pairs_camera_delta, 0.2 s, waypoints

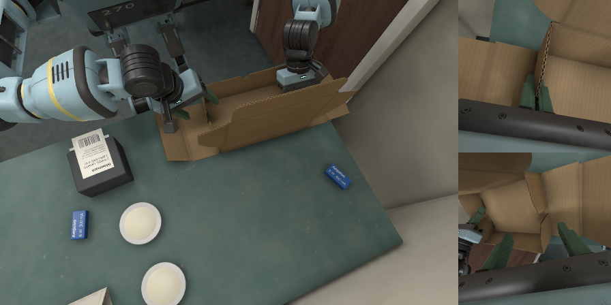R -73 -111 678, 39 16 91, -86 40 30, 75. L 203 -133 813, 13 77 63, -95 27 -14, 3. Base. Camera 738, 5 -33 -94

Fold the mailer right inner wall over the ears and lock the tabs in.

R: position x=-50 y=+21 z=+5 rotation rx=-3.0 ry=-9.2 rz=+2.7 | L: position x=-1 y=+5 z=+13 rotation rx=-2.0 ry=+0.3 rz=-0.4 grip=+1 | base forward=+0 left=+0 turn_left=+0.0
